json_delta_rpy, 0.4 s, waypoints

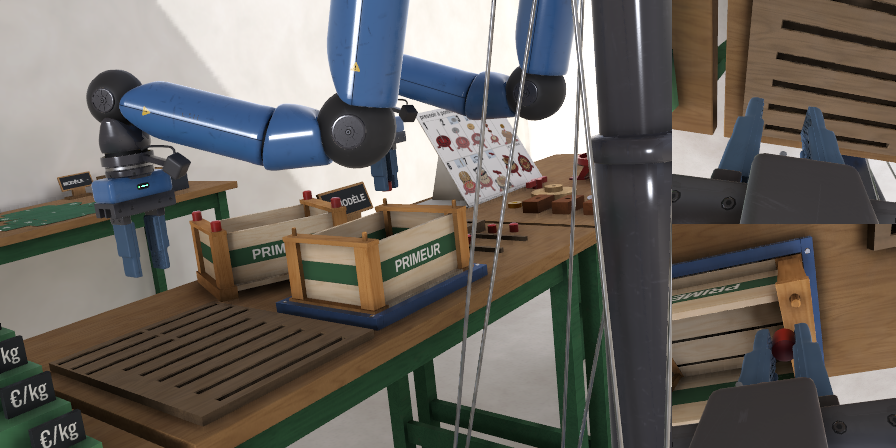R 455 -160 169, 0 -1 -100, 1 -100 1, 19. L 407 411 167, 0 0 -100, 2 -100 0, 34. Base. Camera -489 939 383, 69 -70 -19, -72 -68 -13

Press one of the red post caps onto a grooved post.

{"right": {"position": {"x": 11.0, "y": 144.6, "z": -2.4}, "rotation": {"roll": 0.4, "pitch": 0.0, "yaw": 0.0}, "grip": 0.00}, "left": {"position": {"x": 0.0, "y": -0.1, "z": 0.0}, "rotation": {"roll": 0.0, "pitch": -0.1, "yaw": 0.0}}}
